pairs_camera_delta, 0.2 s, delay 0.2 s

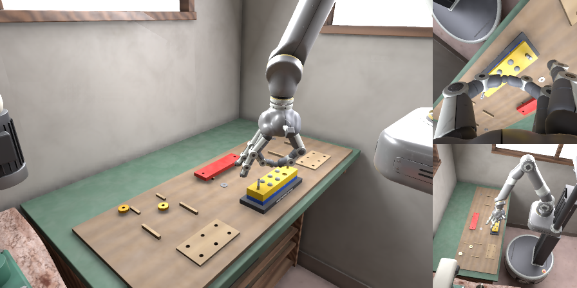R 171 63 846, 0 92 40, -100 1 -2, 8, tips 0 -18 157, 30 94 177, 0 14 159, -30 103 173. Base. Camera 516, 0 -92 -40

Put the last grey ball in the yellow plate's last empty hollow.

position x=+40 y=+16 z=+58 rotation rx=+0.2 ry=+0.1 rz=-0.2 grip=-8 thumb thumb_x=+0 thumb_y=+10 thumb_z=-5 index index_x=+0 index_y=+0 index_z=+0 middle middle_x=+0 middle_y=-17 middle_z=-9 ring ring_x=+0 ring_y=+5 ring_z=-4 | base forward=+0 left=+0 turn_left=+0.0
